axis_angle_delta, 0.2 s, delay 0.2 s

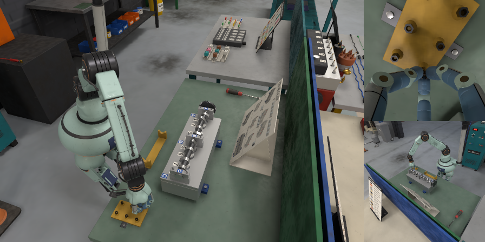R 373 -344 37, -1 0 -100, 0 100 0, 4, tips 0 -11 146, 9 6 146, -8 4 146. Base. Camera 714 -770 945, -26 70 -66, 94 33 -2

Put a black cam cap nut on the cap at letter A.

position: -0.3 4.7 5.8; gripper: 0.0; thumb: 0.0 1.2 -0.7; index: -1.5 -0.8 -1.0; middle: 1.6 -0.9 -1.1
